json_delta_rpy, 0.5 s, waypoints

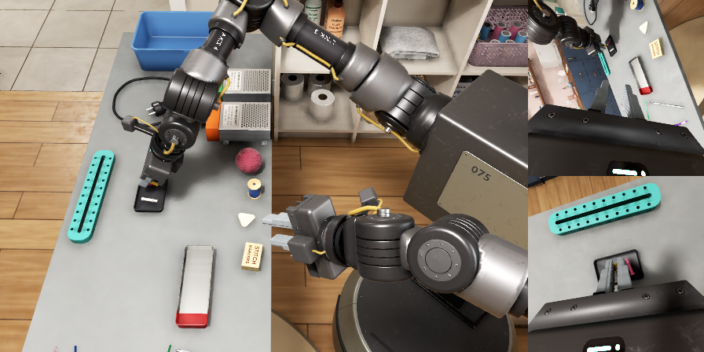R 505 -599 837, 34 -38 -86, -74 -67 0, 7. L 477 -227 1030, 12 -78 -61, 13 62 -77, 26. Camera 762 38 1675, -43 -44 -79, -72 70 0

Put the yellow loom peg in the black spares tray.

{"right": {"position": {"x": 2.0, "y": -0.3, "z": -25.9}, "rotation": {"roll": 0.0, "pitch": -0.8, "yaw": 0.0}, "grip": 0.00}, "left": {"position": {"x": 0.1, "y": 0.1, "z": 0.5}}}
